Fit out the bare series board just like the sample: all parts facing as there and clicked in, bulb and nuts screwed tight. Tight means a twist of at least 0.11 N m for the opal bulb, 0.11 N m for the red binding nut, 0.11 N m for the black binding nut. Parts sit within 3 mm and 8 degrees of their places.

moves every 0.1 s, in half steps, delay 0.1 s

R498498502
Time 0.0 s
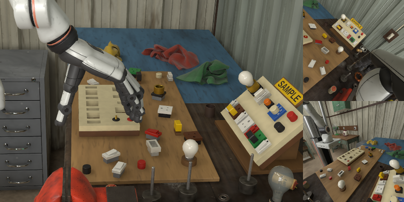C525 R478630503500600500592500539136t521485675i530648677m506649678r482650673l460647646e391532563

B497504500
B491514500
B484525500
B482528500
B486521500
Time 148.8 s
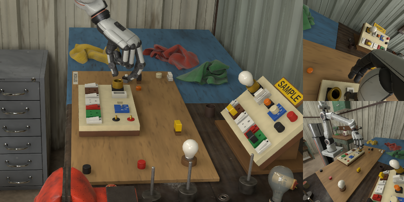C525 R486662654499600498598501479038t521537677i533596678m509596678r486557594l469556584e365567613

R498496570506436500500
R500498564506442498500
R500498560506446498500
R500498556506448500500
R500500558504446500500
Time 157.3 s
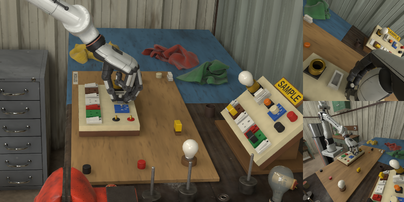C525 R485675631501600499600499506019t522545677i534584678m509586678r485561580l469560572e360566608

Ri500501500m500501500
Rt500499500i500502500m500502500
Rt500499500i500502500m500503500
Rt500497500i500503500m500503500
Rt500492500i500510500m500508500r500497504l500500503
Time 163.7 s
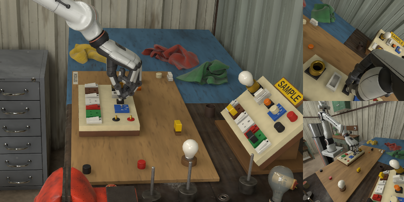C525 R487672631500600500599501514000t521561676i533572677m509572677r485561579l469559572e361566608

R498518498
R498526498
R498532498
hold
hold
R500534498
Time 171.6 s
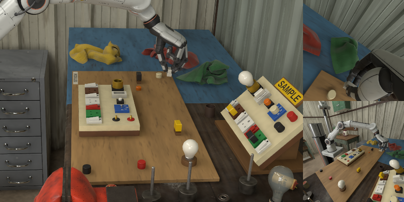C525 R527676710500600501600500504009t522552676i534582677m509582678r486559580l469559572e409598645

R458458432498544500500
R450464422498548502500
R446468414498552502500
R442472412496552502500
R440478412496552502500
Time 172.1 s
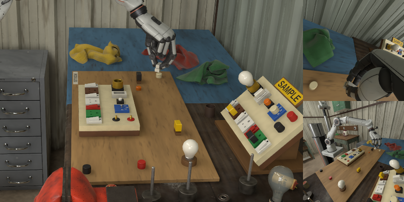C525 R516666692501600502593500463009t522552676i534582677m509582678r486561580l469559572e398586639

R440484414496554504500
R438486412496554504500
R438488410496552504500
R440492410496554504500
R446498410496554504500
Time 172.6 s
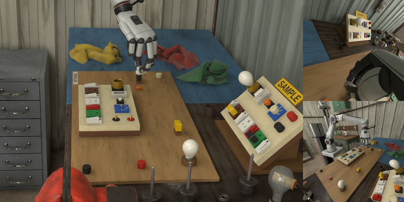C525 R499661669502600502564500423009t522552676i534582677m509582678r486561580l469559572e389578632

R448506410498552504500
R450514420498548504500
R454520430496542504500
R468526452496530504500
R482526472498518502500
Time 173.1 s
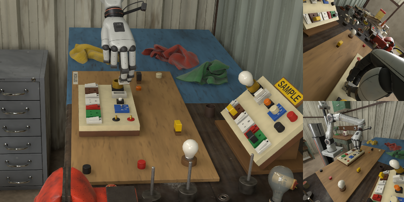C525 R486664647501600501523501403009t522552676i534582677m509582678r486561580l469559572e386575626

R490518486498508502500
hold
hold
hold
R500502502496500504500
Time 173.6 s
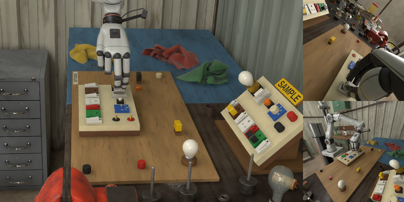C525 R483667643501600500515500401009t522552676i534582677m509582678r486561580l469559572e386575626

R502504504494500504500
R502508504496500502500
R500508502498500502500
R500506500
R500506498
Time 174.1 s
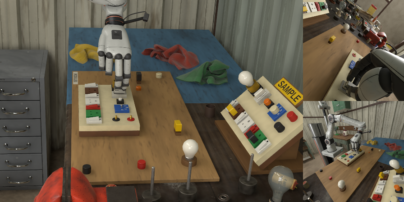C525 R484669644498600497515497401009t522552676i534582677m509582678r486561580l469559572e389577628

R498506498
R498508498
hold
hold
hold
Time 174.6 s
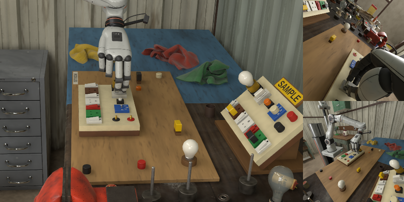C525 R484671644498600497515497401009t521552676i534582677m509582677r486561580l469559572e390577629

Rt502509497i499496499m499495498
Rt500499500i500499500m500499500
Ri500501500m500501500
Rt500499500i500502500m500502500
Rt500499500i500503500m500503500
Rt500498500i500503500m500503500
Rt500492500i500507500m500507500r500497504l501498504
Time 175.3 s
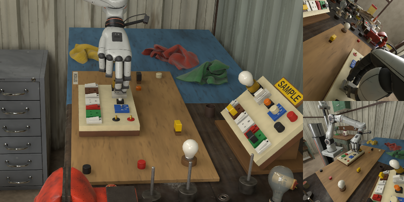C525 R484671644498600497515497401014t521550677i534585678m509584678r486561580l469559572e390577629

Ri500505500r500496505l500498504
Rr500498508l501497508
Rr500499505l500499505
Rr500500503l500500504
Rr500500503l501500502
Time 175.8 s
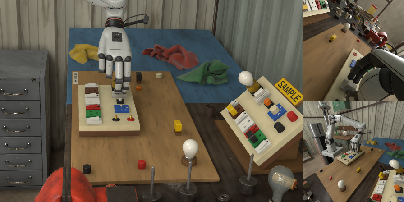C525 R484671644498600497515497401028t521542677i534591678m509591678r486558588l469556580e390577629

R498494498r500500503l501500502
R498488498r500500503l501500502
R498482500r500500503l500500502
R496480502502500498500
R496480502504500496500r500500502l500499501
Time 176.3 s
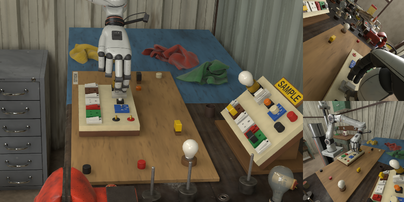C525 R483669644498600497515497401028t521542677i534591678m509591678r486557592l470556583e389577628

R496480500506500496500l501499501
R498486500
hold
hold
R498498498
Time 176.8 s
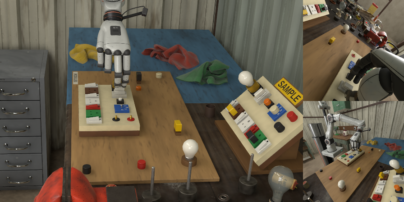C525 R483665645500600500515500401028t521542677i534591678m509591678r486557594l470555585e387575627

hold
Rt500505500i500496500m500495500
hold
Rt500505500i500496500m500495500
Rt500504500i500496500m500495500
Rt500504500i500496500m500495500
Rt500504500i500496500m500495500
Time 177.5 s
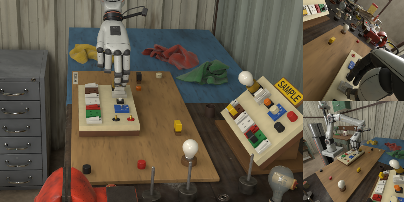C525 R483665645500600500515500401014t521548677i534585678m509584678r486557594l470555585e387575627

Rt500504500i500496500m500495500
Rt500504500i500496500m500495500
Rt500504500i500496500m500495500
Rt500505500i500495500m500495500
Rt500505500i500495500
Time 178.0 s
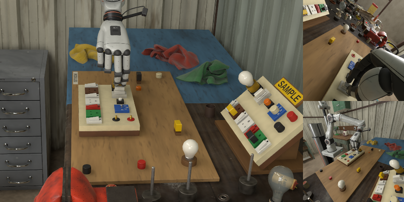C525 R483665645500600500515500401001t521555677i534578678m509576678r486557594l470555585e387575627

Rt500502500i500497500m500499500
Rt500505498i499498499m499497499r500500499l500500499
Rt501511496i498496498m499494497r500500496l500500497
Rt501516494i498493497m499492496r500500496l501500496
R500500498t502516494m500492496r500500496l501501496
R498504498r500500496l501501496
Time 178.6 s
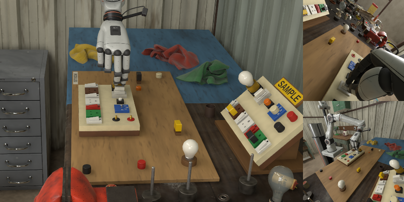C525 R483665645500600500515500401000t522561676i533574677m509572677r486557591l470555582e387575627

R498512498r500500496l501501496
R498516500t501514495r500501496l500501497
R498518500r500501496l500501497
R498524500r499501496l500501497
R498528498t501511496i499496498m499495498r499501496l500501497
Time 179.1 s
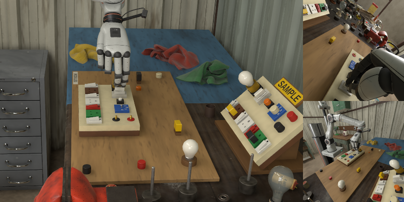C525 R483667645500600500515500401000t522561676i533573677m509571676r486558584l470557576e387575627

R498528500t500506498i499498499m499497499r499502498
Rt500507498m499498499r500502500l500500501
Rt501508498i500497500m500497499r500501502
Rt501510497i500497500m500497499
hold
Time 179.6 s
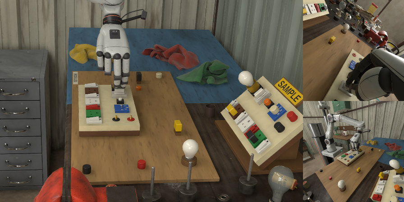C525 R483668644501600499515499401000t521560676i533573677m509571676r486560582l469558575e387576627

R498514504t501508497i500499499m500499499l501500501
R500494504t500496499i501508500m500509500r500498504l501499502
R508476518502492502500t500482501i501518501m500519502r500496506l500500505
R518464538502482500500t499477501i500515501m500514500r500496506l500500505
R526466558502474500500i500514501m500514501r500498504l500500504
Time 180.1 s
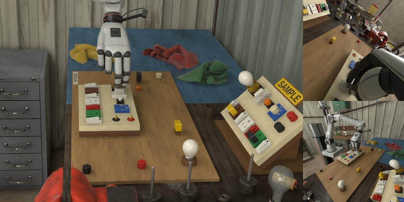C525 R484666646500600500517500401005t522555675i534581677m509581677r486557587l469557578e387576627

R536476574500468500500r500500503l500499503
R540484586500464500500r500501502
R542490594502462500500r500501502l500499502
R544494596502462498500r500501502l501499501
R544496596502462498500r500501502l501499501
